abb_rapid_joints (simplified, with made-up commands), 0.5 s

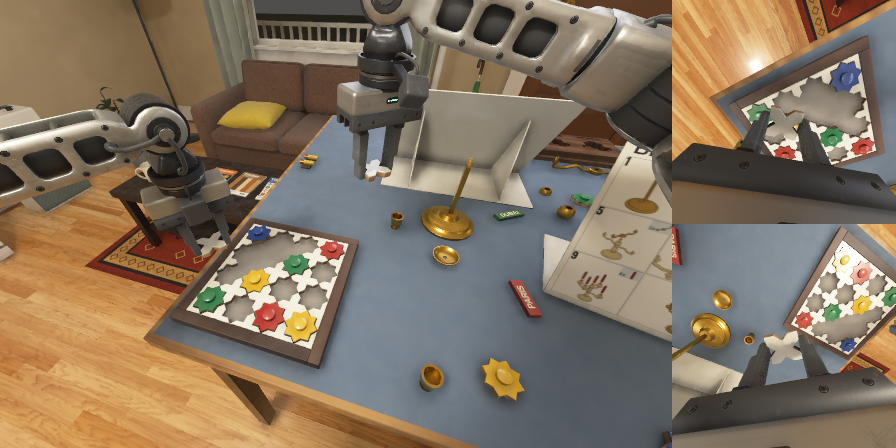R joints 102 33 -84 89 100 -103 43, 471 -141 235, 1 0 -100, -26 96 0, 40. L joints 88 36 -87 93 -91 92 82, 474 146 113, 0 0 -100, 41 -91 0, 40. Torso joints 364. Base. Camera 122 -15 443, 73 -13 -67, -18 -98 0
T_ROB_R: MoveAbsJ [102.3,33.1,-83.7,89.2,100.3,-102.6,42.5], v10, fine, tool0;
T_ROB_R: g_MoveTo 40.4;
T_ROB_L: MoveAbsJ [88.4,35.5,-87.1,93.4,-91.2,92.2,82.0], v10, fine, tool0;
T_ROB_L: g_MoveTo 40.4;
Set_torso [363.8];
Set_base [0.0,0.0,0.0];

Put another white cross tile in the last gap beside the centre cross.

T_ROB_R: g_MoveTo 30.6;
T_ROB_L: MoveAbsJ [83.8,27.2,-90.8,86.9,-95.5,86.0,77.9], v150, fine, tool0;
T_ROB_L: g_MoveTo 30.4;
